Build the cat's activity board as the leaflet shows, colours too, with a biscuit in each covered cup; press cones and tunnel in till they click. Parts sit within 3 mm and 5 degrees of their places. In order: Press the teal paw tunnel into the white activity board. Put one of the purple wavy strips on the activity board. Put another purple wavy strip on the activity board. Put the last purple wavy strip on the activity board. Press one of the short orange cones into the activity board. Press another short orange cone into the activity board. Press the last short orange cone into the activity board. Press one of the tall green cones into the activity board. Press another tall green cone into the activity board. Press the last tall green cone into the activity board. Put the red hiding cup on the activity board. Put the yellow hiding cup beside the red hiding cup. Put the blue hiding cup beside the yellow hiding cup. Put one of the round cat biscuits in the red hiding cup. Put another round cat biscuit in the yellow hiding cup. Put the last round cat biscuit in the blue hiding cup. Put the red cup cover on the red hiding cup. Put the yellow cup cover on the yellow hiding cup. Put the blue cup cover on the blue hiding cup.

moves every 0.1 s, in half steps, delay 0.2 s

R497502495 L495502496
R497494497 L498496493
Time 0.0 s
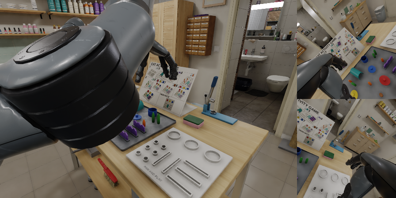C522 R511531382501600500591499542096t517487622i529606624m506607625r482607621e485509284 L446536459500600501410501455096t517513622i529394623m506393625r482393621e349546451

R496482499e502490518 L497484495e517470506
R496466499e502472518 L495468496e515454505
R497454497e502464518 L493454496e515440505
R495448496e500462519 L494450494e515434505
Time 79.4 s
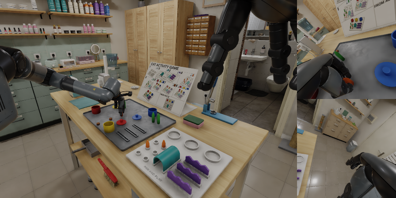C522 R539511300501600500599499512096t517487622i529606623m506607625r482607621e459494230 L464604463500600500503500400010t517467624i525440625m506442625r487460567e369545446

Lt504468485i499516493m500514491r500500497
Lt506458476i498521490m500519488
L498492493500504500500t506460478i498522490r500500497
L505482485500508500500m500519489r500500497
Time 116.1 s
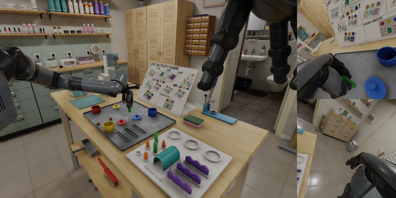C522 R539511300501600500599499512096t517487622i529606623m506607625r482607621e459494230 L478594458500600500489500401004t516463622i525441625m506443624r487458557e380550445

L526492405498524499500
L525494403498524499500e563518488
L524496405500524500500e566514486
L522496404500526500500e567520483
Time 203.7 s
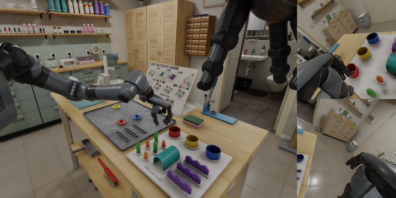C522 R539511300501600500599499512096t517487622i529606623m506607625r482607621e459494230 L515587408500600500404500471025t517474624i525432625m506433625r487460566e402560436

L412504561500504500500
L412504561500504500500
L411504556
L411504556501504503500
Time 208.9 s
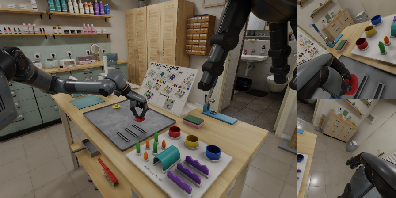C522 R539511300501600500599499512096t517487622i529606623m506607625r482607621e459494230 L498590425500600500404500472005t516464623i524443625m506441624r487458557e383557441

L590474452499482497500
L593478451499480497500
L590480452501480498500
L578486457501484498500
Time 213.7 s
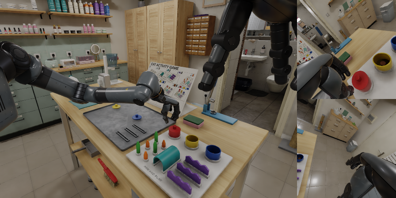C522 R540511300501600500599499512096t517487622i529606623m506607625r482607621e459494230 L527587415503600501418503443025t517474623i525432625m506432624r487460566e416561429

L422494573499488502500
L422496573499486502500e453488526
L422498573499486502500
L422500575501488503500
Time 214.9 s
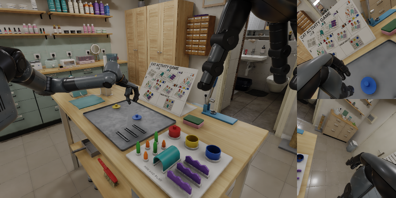C522 R539511300501600500599499512096t517487622i529606623m506607625r482607621e459494230 L477586464501600500438501422025t517474623i525432625m506432624r487460566e367556439

L424510569502488501500
L423512571499488502500
L426514570499488502500
L435514560500488500500
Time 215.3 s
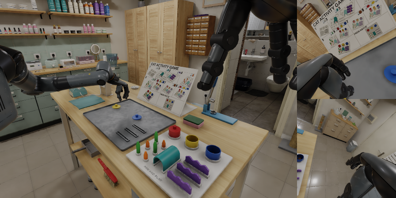C522 R539511300501600500599499512096t517487622i529606623m506607625r482607621e459494230 L461587481500600500446500416025t517474623i525432625m506432624r487460566e355554436

L445516549500490500500
L461516533500494500500
L476514519502496501500e517496512
L487510508
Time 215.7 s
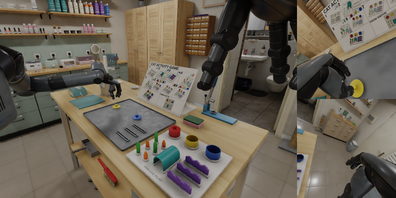C522 R539511301501600500599499512096t517487622i529606623m506607625r482607621e459494230 L449591492501600499452500412025t517474623i525432625m506432624r487460566e350555433

hold
hold
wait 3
L499502496
hold
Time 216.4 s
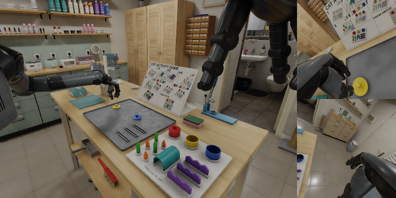C522 R539511301501600500599499512096t517487622i529606623m506607625r482607621e459494230 L448592494500600500453500412025t517474623i525432625m506432624r487460566e349554433

hold
hold
L501514496
L503528497498500499500
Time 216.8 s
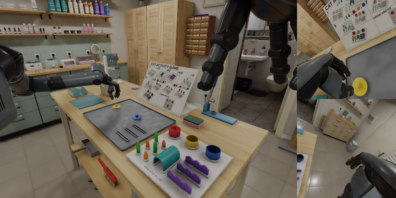C522 R539511301501600500599499512096t517487622i529606623m506607625r482607621e459494230 L448592493500600500453500412025t517474623i525432625m506432624r487460566e349554433

L505546497
L503556497
L501550496
L499536497
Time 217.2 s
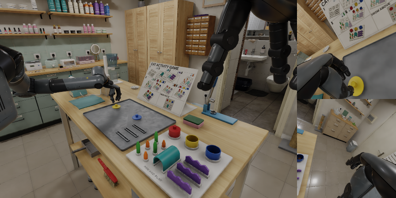C522 R539511301501600500599499512096t517487622i529606623m506607625r482607621e459494230 L450600493500600500453500412025t517474623i525432625m506432624r487460566e351557432

L496518499
hold
L497502497
L497502497t500497500i500503500m500502500
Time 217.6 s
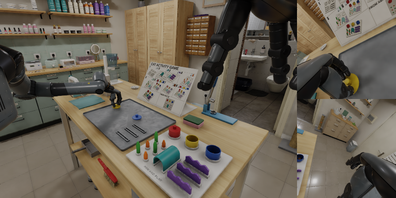C522 R539511301501600500599499512096t517487622i529606623m506607625r482607621e459494230 L450605493500600500453500412025t517474623i525432625m506432624r487460566e351558431

Lt500495500i499506500m500505500
hold
Lt500496500i499506500m500505500
Lt500497500i499506500m500505500
Lt500497500i499506500m500505500
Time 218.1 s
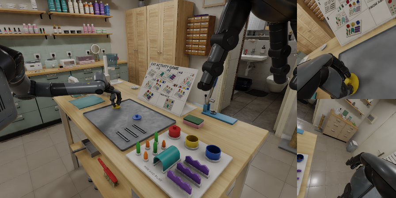C522 R539511301501600500599499512096t517487622i529606623m506607625r482607621e459494230 L450605493500600500453500412016t517469623i525438625m506437624r487460566e351558431

Lt500496500i499506499m500505500
Lt500501500i500502499m500505500
Lt501496499i500503499m500502499
Lt501488496i499506498m500504497r500499498
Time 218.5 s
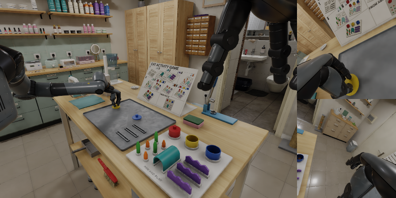C522 R539511301501600500599499512096t517487622i529606623m506607625r482607621e459494230 L450605493500600500453500412009t517468624i524443625m506442625r487460566e351558431

L497500497t502484495i499507498m500504497r500500497
L503492492t501486496
L510484484i499508497m500506497r500500497
L525480469500502500500r500500497
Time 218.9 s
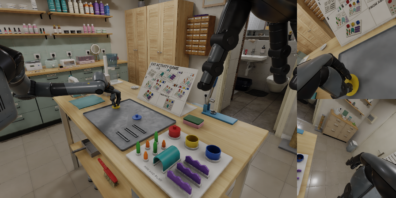C522 R539511301501600500599499512096t517487622i529606623m506607625r482607621e459494230 L450605493500600500453500412006t517466623i524444625m506442624r487460564e351558431

L539482454e547502522
L554480440500504500500t502486495r500500497
L564480431t502485495i499508497m500507497
L567480426498504499500t502483494i499509497m500508497r500499497
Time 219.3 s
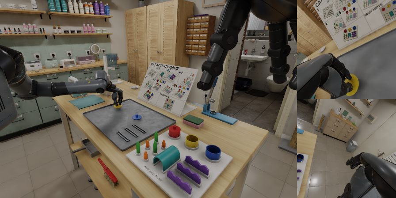C522 R539511301501600500599499512096t517487622i529606623m506607625r482607621e459493230 L457600485500600500452500412006t517466623i524444625m506442624r487460561e355558433

L568480424498504499500t502482493i499510496m500509496
L568482424500504500500t502482494r500499498
L567484426500504500500r500499499
L569484426498504499500e600510511
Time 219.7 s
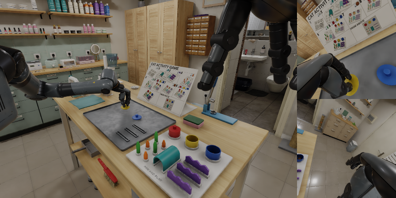C522 R539511301501600500599499512096t517487622i529606623m506607625r482607621e459493230 L473596469500600500449500414005t517465623i524444625m506442624r487459558e367561435

L569484426498504499500e604508506
L567484426499504497500e607510496
L567486426499504497500
L567488426500504500500
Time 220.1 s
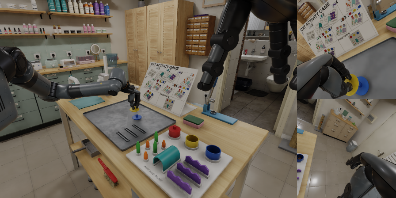C522 R539511301501600500599499512096t517487622i529606623m506607625r482607621e459494230 L489592453500600500447500415005t517465623i524444625m506442624r487458557e383564436

L569486426500504500500
L570486424498504499500
L570488424498504499500
L570488424501504498500
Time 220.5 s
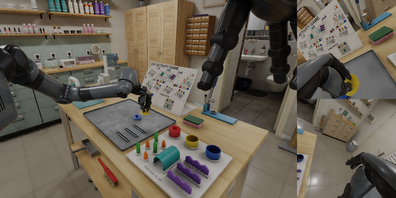C522 R539511301501600500599499512096t517487622i529606623m506607625r482607621e459494230 L505588437500600500444500417005t517465623i524444625m506442624r487458557e402565432

L567488426501504498500
L567488426e601478452
L567490426498504499500
L569490426
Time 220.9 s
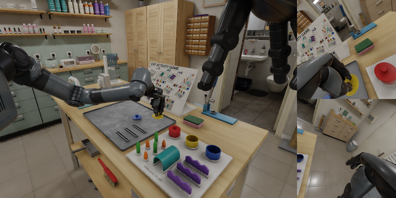C522 R539511300501600500599499512096t517487622i529606623m506607625r482607621e459494230 L521585420500600500442500418005t517465623i524444625m506442624r487458557e420564423

L570492424501504498500
L568492424501504498500
L565494427498504499500
L557498437498504499500
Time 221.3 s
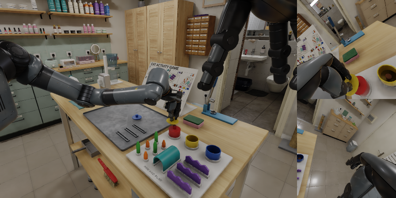C522 R539511300501600500599499512096t517487622i529606623m506607625r482607621e459494230 L537583403500600500440500420005t517465623i524444625m506442624r487458557e436559411

L545502448
L527510465501502498500
L513514481
R495500503 L501510496
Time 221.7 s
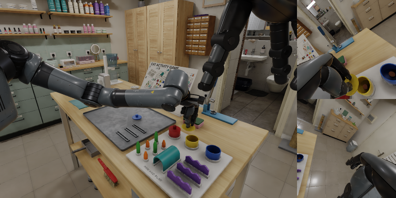C522 R540511300501600500599499512096t517487622i529606623m506607625r482607621e459493230 L550583390499600499438499421005t517465623i524444625m506442624r487458557e446553400

hold
R496500499 L494502498
hold
R495500496 L495504496
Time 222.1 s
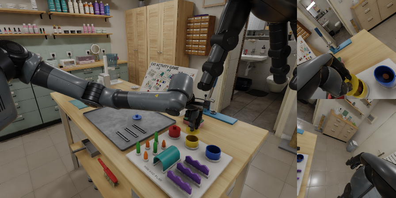C522 R539511301501600500599499512096t517487622i529606623m506607625r482607621e459494230 L551584389500600500438500421005t517465623i524444625m506442624r487458557e446553400

L494516498
L494528498501500498500
L497530497
L497528497501500498500
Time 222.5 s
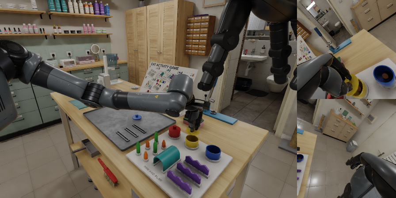C522 R539511300501600500599499512096t517487622i529606623m506607625r482607621e459494230 L551587389500600500438500421005t517465623i524444625m506442624r487458557e445555399

L494522498
R496500499 L494514498
L494512498
L494512498
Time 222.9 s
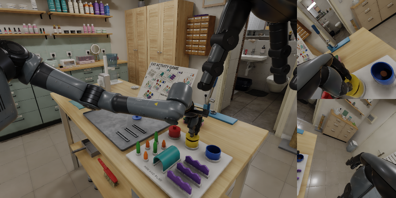C522 R539511300501600500599499512096t517487622i529606623m506607625r482607621e459494230 L551592389501600500438501421005t517465623i524444625m506442624r487458557e445556399

L494508498
Le520478484
hold
hold
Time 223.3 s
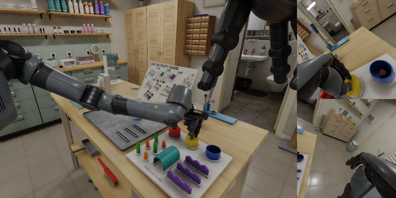C522 R539511300501600500599499512096t517487622i529606623m506607625r482607621e459494230 L551594388501600500438501421005t517465623i524444625m506442624r487458557e445556399

hold
hold
L494500500
L493500502
hold
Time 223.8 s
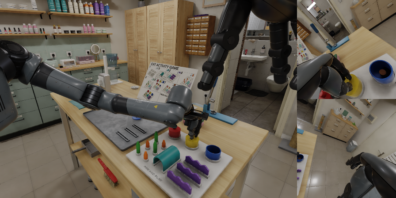C522 R539511300501600500599499512096t517487622i529606623m506607625r482607621e459494230 L551593388502600500438501421005t517465623i524444625m506442624r487458557e445556399

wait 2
Lt501491497i500505498m500505498
Lt500501500i500501500m500501500
Li500499500m500499500
Lt500501500i500498500m500498500
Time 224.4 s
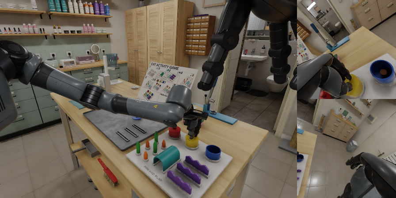C522 R539511300501600500599499512096t517487622i529606623m506607625r482607621e459494230 L551593389501600500438501421006t516466623i524444625m506442624r487458557e444556399

Lt500501500i500498500m500497500
Lt500502500i500497500m500497500
Lt500506500i501492500m500494500r500501503
Lt500504500r500501505
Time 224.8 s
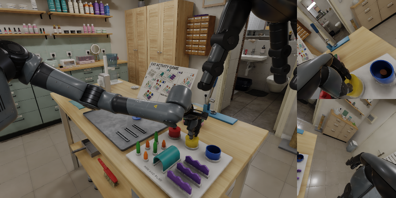C522 R539511300501600500599499512096t517487622i529606623m506607625r482607621e459494230 L551593389501600500438501421011t516468623i525442625m506439625r487458557e444556399

Lm500497500r500501505
Li500499500r500501506
L494496500r500501505
L493484502
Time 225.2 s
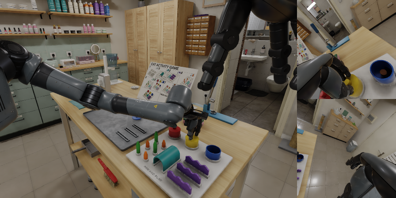C522 R539511300501600500599499512096t517487622i529606623m506607625r482607621e459494230 L551593389501600500438501421021t516472623i525434625m506434625r487459562e444556399

L483474511502502501500t501502500i500498500m500498500
L468470527502504501500
L451476545500504500500
L436482563498504499500
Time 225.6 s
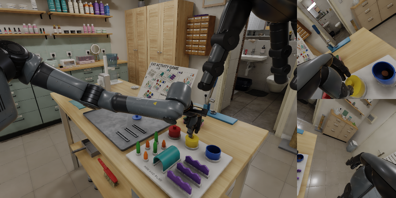C522 R540511300501600500599499512096t517487622i529606623m506607625r482607621e459494230 L549589391502600501438502422023t517473623i525434625m506434625r487460566e442556403

R495500503 L428488570499506502500
L425492572499506502500
R496500499 L426496568499504502500e454504550
L429500567499504502500
